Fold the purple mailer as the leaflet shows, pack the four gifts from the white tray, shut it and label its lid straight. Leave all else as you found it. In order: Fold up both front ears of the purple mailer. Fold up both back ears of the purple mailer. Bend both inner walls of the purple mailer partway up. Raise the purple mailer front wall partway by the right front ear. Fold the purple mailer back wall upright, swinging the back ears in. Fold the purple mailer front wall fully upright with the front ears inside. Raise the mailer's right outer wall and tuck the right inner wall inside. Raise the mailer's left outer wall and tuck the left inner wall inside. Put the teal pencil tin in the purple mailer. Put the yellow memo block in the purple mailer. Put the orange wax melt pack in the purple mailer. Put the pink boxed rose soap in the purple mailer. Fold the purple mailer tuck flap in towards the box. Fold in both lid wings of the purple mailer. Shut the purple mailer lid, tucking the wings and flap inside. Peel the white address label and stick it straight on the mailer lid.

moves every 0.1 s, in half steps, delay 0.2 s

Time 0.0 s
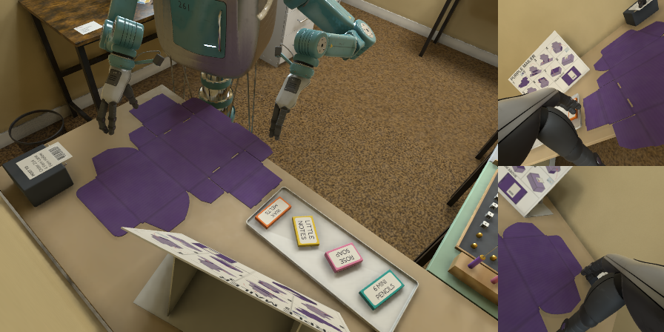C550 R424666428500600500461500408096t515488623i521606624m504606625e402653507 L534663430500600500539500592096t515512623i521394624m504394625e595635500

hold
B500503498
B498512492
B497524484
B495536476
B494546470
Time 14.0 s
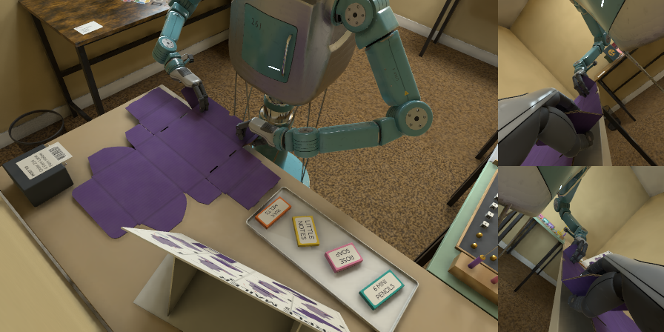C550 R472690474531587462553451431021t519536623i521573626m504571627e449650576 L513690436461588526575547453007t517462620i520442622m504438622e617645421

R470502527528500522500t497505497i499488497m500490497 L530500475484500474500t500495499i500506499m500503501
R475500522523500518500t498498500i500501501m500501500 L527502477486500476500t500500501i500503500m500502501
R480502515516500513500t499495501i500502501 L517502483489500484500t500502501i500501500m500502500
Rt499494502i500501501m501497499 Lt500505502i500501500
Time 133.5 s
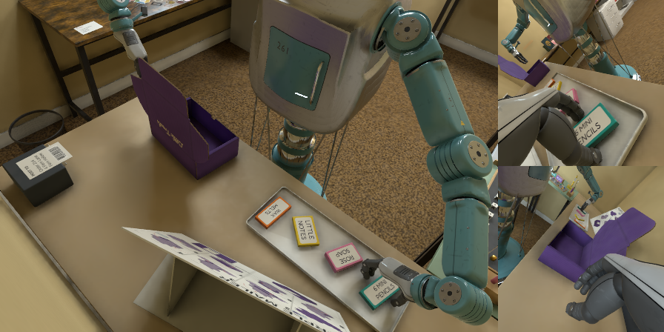C550 R428665475500600500551500414026t515526625i521567626m504568625e447605555 L593694325500600500554500416063t515493624i521414625m504414625e619627366

hold
hold
Lt500495500i500505500m500505500
Lt500495500i500505500
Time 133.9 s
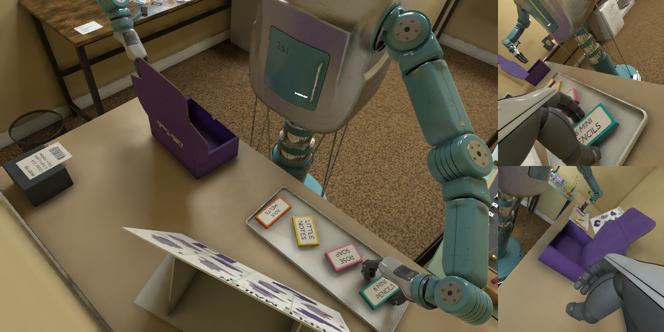C550 R428665475500600500551500414026t515526625i521567626m504568625e447605555 L593694325500600500555500416055t515489624i521419625m504418625e619627367

Lm500504500
Lt500496500i501505500m500504500
Lt500496500m500504500
Lt500501500i500505500m500501500
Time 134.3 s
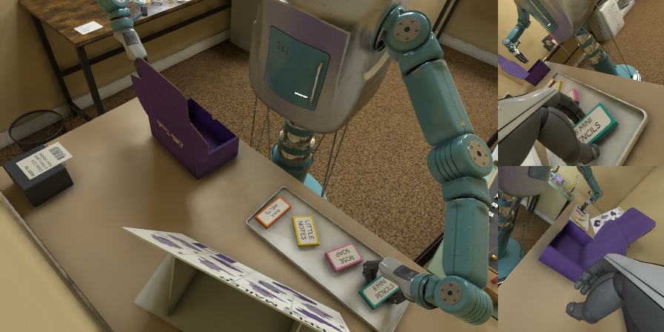C550 R428665475500600500551500414026t515526625i521567626m504568625e447605555 L593694325500600500555500416047t515485624i521423625m504423625e619627367

Lt500498500i500501500
Lt500493500i500503500m500501500
Lt501487498i500506499m500503499
Lt501486498i500508499m500504499
Lt501486498i499509498m500506499
Li499510498
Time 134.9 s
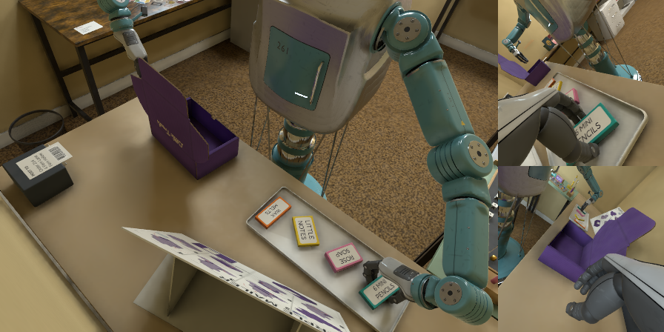C550 R428665475500600500551500414026t515526625i521567626m504568625e447605555 L593694325500600500555500416044t515484624i521425625m504424625e619627366

hold
hold
L502490500
L500476500
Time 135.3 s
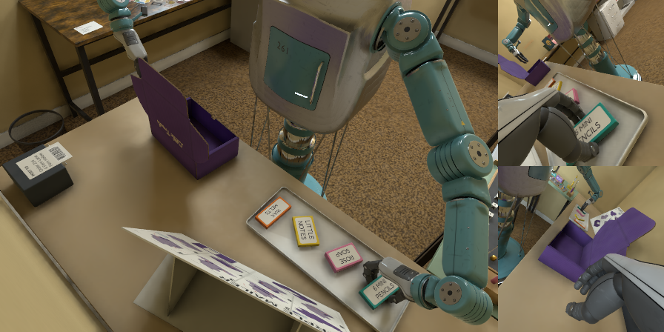C550 R428665475500600500551500414026t515526625i521567626m504568625e447605555 L593694325500600500555500416043t515483624i521425625m504425625e619627367

L498450500e526476498
L498430502
L491416508
L481418519
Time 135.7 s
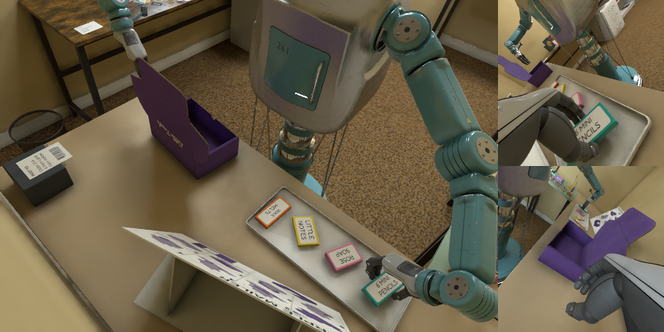C550 R428664475500600500551500414026t515526625i521567626m504568625e447605555 L593686325500600500555500416043t515483624i521425625m504425625e622624367

L463428535500498500500
L448444551502496500500
L434466564502494500500
L424484569
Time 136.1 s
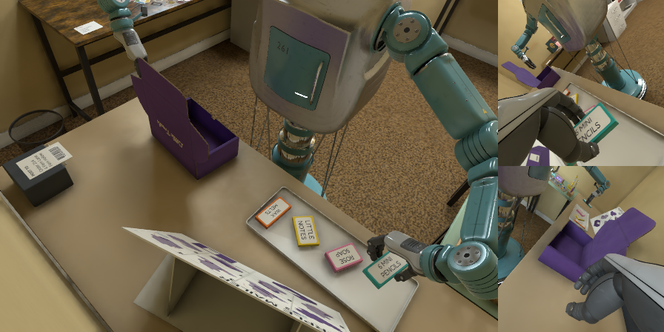C550 R428665475500600500551500414026t515526625i521567626m504568625e447605555 L586669332500600499556499417043t515483624i521425625m504425625e632617368

L423496572500496502500e509500505
L421500572500494502500
L421500572500494502500
L421500574502494502500
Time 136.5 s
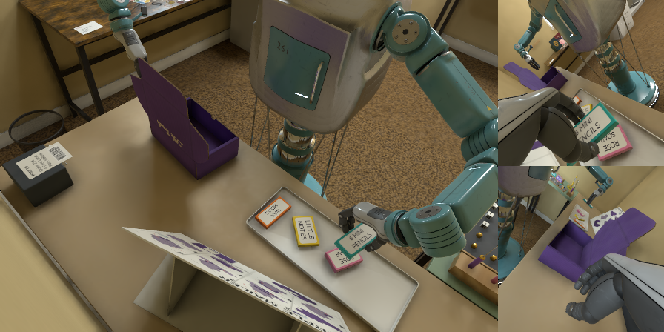C550 R428665475500600500551500414026t515526625i521567626m504568625e447605555 L572667345501600499558499419043t515483624i521425625m504425625e634617370

L421500574502494502500
L423498572
L423498572500496502500
L423498572500494502500
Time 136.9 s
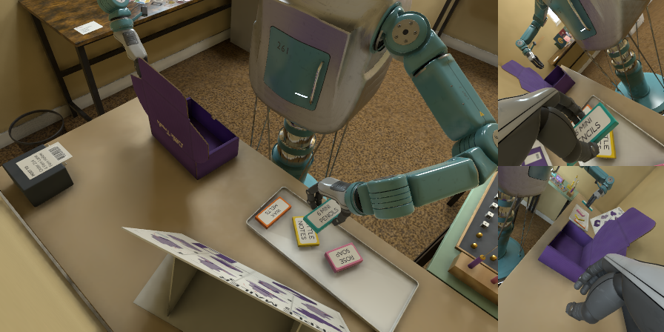C550 R428665475500600500551500414026t515526625i521567626m504568625e447605555 L556667360501600500562500421043t515483624i521425625m504425625e631621369

L423498572500494502500
L423498572500494500500
L421498572
L423498574502496502500e431526497
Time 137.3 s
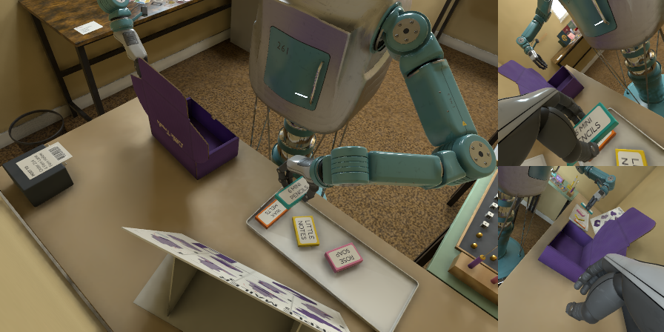C550 R428664475500600500551500414026t515526625i521567626m504568625e447605555 L537666377500600499565499424043t515483624i521425625m504425625e619630368

L423498574500494502500t499486498i500509499
L423498572500494500500
L423498572500496500500
L423498572500496502500
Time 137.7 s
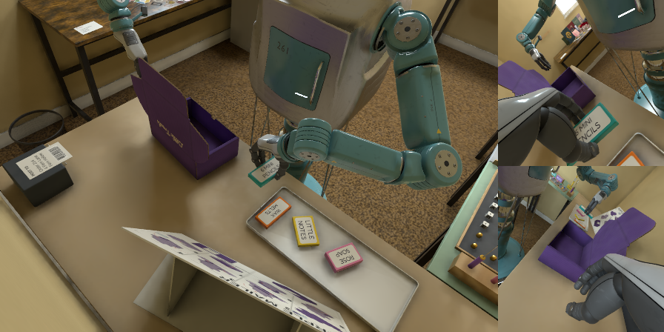C550 R428664475500600500551500414026t515526625i521567626m504568625e447605555 L523666391500600500567500426043t515483624i521425625m504425625e607634368

L425498571500496502500
L427500571500496500500
L427500571t502486498
L429502571500498502500
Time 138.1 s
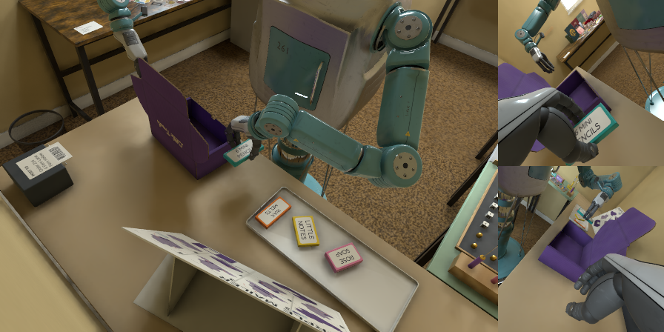C550 R428664475500600500551500414026t515526625i521567626m504568625e447605555 L507666406500600500569500428043t514483624i521426625m504425625e589639371

L430502568
L430502566
L430502566
L430502566
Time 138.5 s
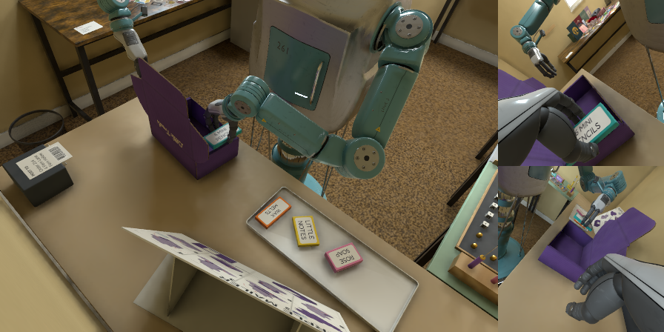C550 R428664475500600500551500414026t515526625i521567626m504568625e447605555 L491666421500600500570500429043t515483624i521426625m504425625e572640377

L432502568
L432502568
L434508566e435468537
L439520561e441454524
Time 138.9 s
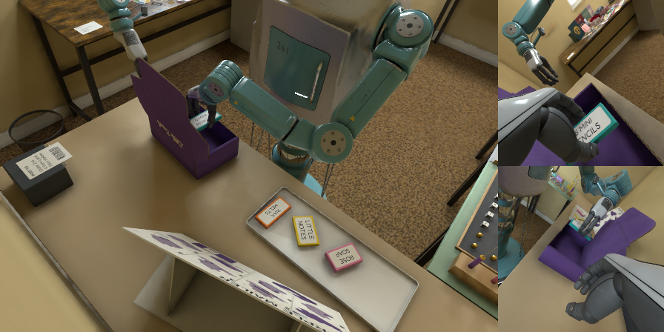C550 R428665475500600500551500414026t515526625i521567626m504568625e447605555 L477667435500600500570500429043t515483624i521426625m504425625e556639387

L456540540e462462514
L475558522e481480507
L491566508e494490499
L498566500e499496496
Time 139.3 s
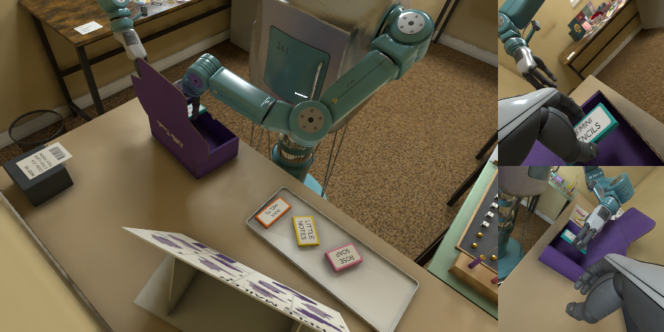C550 R428664475500600500551500414026t515526625i521567626m504568625e447605555 L466673446500600500570499429043t515483624i521426625m504425625e544632394

L500562498e503508504
L502558498e504518512
L502544500
L502528500
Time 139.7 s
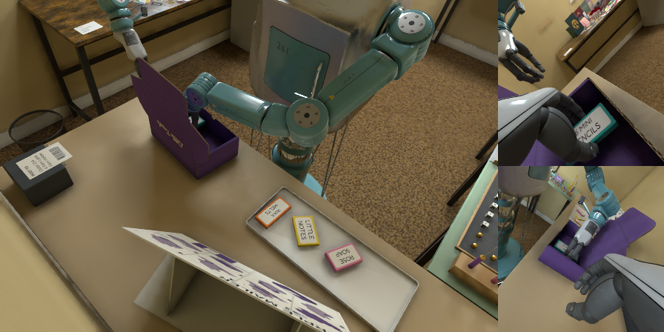C550 R428665475500600500551500414026t515526625i521567626m504568625e447605555 L465687446500600500570500429043t515484624i521426625m504425625e543631394

L500518500
L500516502
L500512502
L500504500
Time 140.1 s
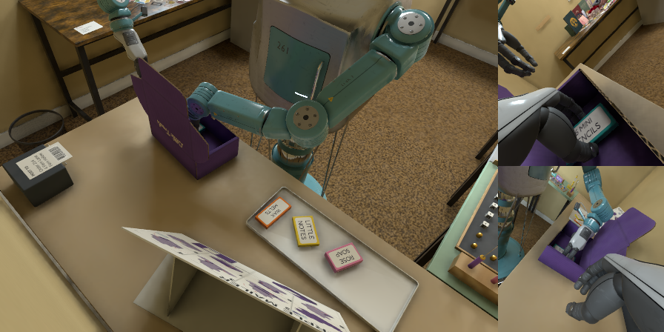C550 R428665475500600500551500414026t515526625i521567626m504568625e447605555 L465693446500600500570500429043t515484624i521426625m504425625e544634396

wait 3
Lt501490499i500506499m500504499
Lt500496500i500502500m500501500
Lt500501500i500499500m500499500
Lt500501500m500498500
Lt500502500i500498500m500498500
Lt500502500i500498500m500498500
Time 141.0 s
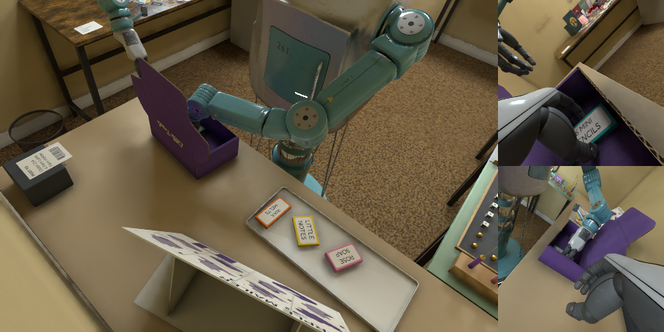C550 R428665475500600500551500414026t515526625i521567626m504568625e447605555 L465694446500600500570500429046t515485624i521424626m504424625e544635397

Lt500504500i500494500m500495500
Lt500503500
Lt500501500
hold
Lt501500500
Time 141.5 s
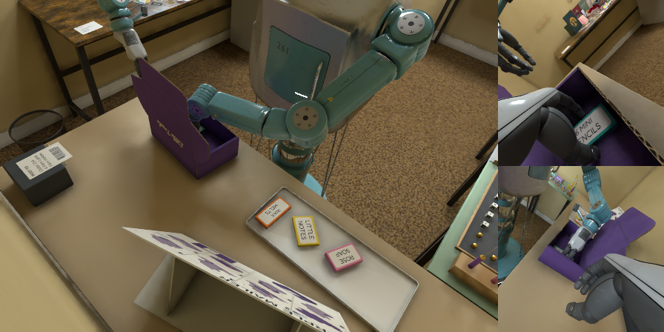C550 R428665475500600500551500414026t515526625i521567626m504568625e447605555 L465694446500600500570500429054t514489624i521419626m504419625e544635397

hold
L500496500
L500488500
L500480500
L500474500
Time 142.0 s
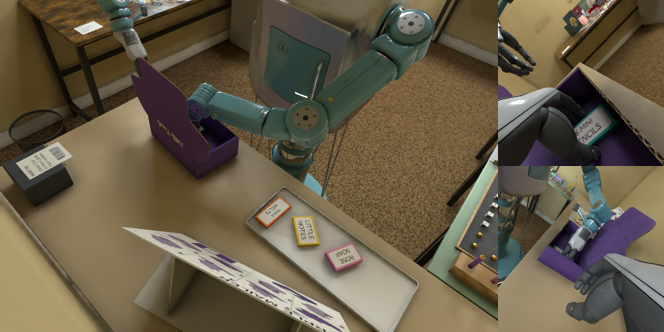C550 R428665475500600500551500414026t515526625i521567626m504568625e447605555 L465693446500600500570500429056t515489624i521418626m504418625e544635397

L500468500
L500450500
L502432502e492466477
L508420499e490446467
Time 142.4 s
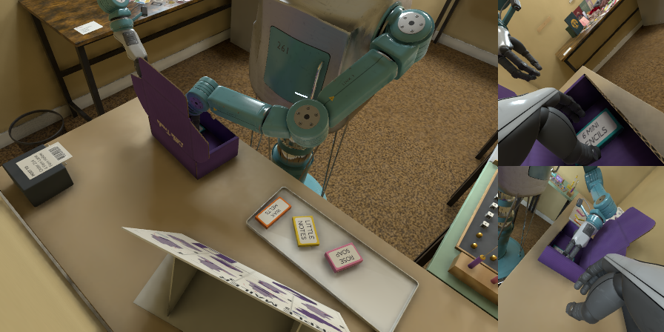C550 R428665475500600500551500414026t515526625i521567626m504568625e447605555 L465687446500600500570500429056t515489624i521418626m504418625e544633395

L516422489e500444462
L535440468e522462450
L556464448e546482438
L568482432
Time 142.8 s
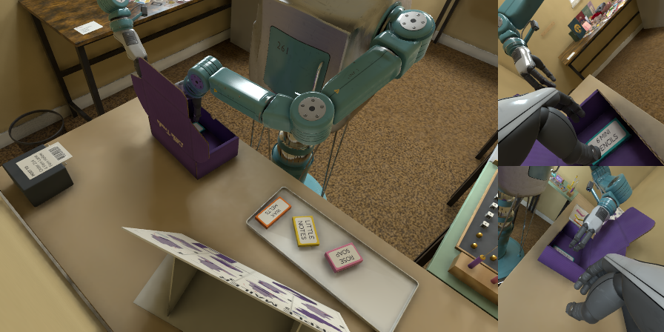C550 R428665475500600500551500414026t515526625i521567626m504568625e447605555 L469670444499600500570500429056t515489624i521418626m504418625e544622386

L573492425
L575498425e584510443
L575498425
L575498425
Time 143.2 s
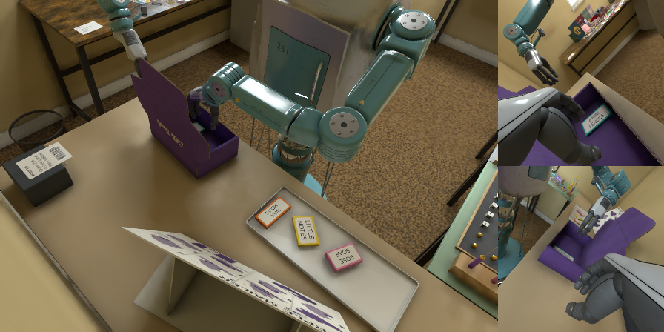C550 R428665475500600500551500414026t515526625i521567626m504568625e447605555 L482667431499600500570501429056t515489624i521418626m504418625e556621375

L575500425500498498500
L575502425500494498500
L575502425500488498500
L575506425500480498500
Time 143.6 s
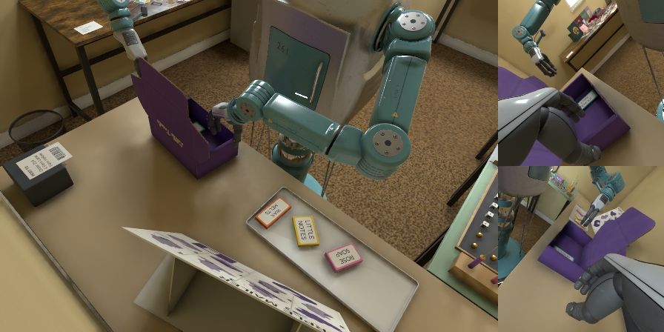C550 R428665475500600500551500414026t515526625i521567626m504568625e447605555 L498667415499600500571500430056t515489624i521418626m504418625e575622365

L575508427500472500500
L573510429500464500500
L573512429500462498500
L571512429500462498500e601474508
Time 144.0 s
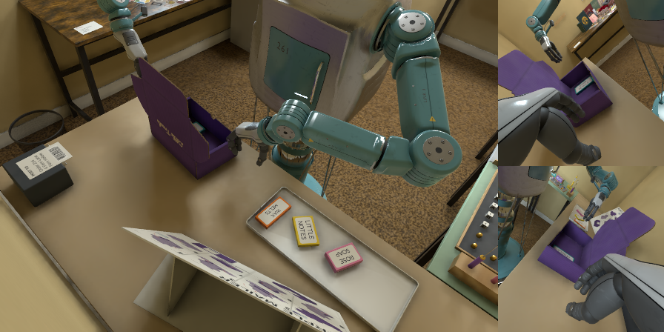C550 R428665475500600500551500414026t515526625i521567626m504568625e447605555 L514668399499600500582500443056t515489624i521418626m504418625e597620361

L571512429500460500500
L571512429500460500500
L571512429500462500500
L571512429500462500500
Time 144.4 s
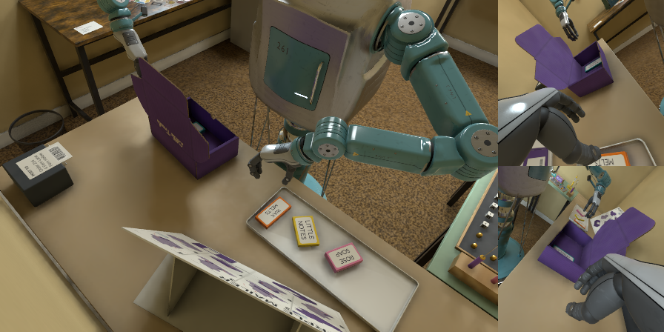C550 R428665475500600500551500414026t515526625i521567626m504568625e447605555 L529671384499600500595500469056t515489624i521418626m504418625e619616362

L571512429500460500500
L571512429500460498500
L566512434500464498500
L542508459500478500500
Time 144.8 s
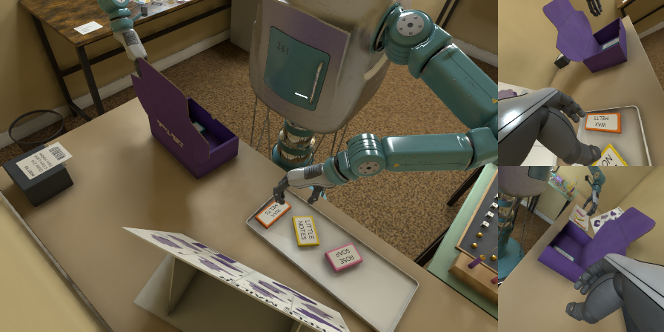C550 R428665475500600500551500414026t515526625i521567626m504568625e447605555 L544673369499600500600501497056t515489624i521418626m504418625e636609368

L516502485500492500500
hold
hold
L500530500t500502500i500497500m500497500
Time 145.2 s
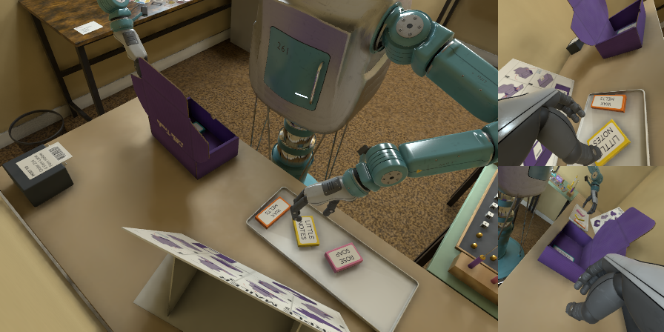C550 R428665475500600500551500414026t515526625i521567626m504568625e447605555 L551674362500600500599500510056t515489624i521418626m504418625e644605372

L500558500t500508500i500492500m500491500
L500566500i500492500
L500558500
L500550502
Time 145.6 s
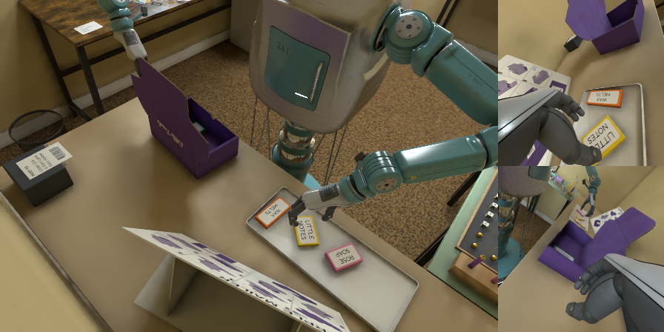C550 R428665475500600500551500414026t515526625i521567626m504568625e447605555 L551682362500600500599500510065t515493625i521413626m504413625e642607372

L500540500
L500528500
L502522500
L500512500
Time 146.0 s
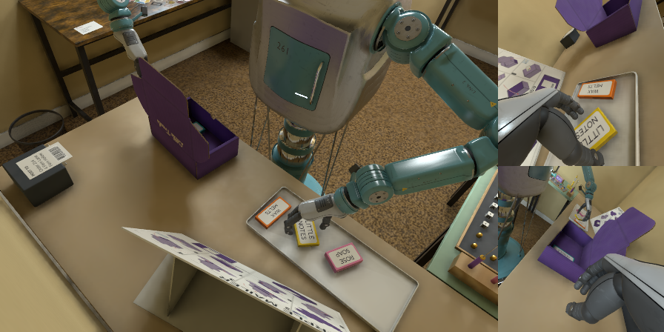C550 R428665475500600500551500414026t515526625i521567626m504568625e447605555 L551692362500600500599500510072t515497624i521410626m504409625e640612371

hold
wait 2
Lt500495500i500504500m500505500
hold
Li500504500m500505500
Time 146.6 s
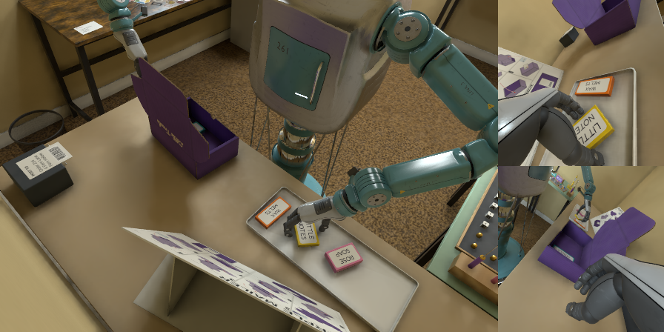C550 R428665475500600500551500414026t515526625i521567626m504568625e447605555 L551694362500600500599500510072t515497624i521410626m504410625e639613371

Lt500496500i500504500m500505500
Lt500496500i500504500m500505500
Lt500496500i500504500m500505500
Lt500496500i500504500m500505500
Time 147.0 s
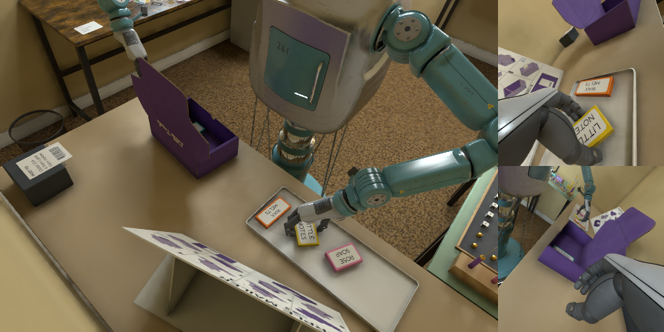C550 R428665475500600500551500414026t515526625i521567626m504568625e447605555 L551694362500600500599500510061t515491625i521415626m504416625e639613371

Lt500496500i500505500m500505500
Lt500501500i500505500m500501500
Li500505500m500499500
Lt500497500i500501500m500501500
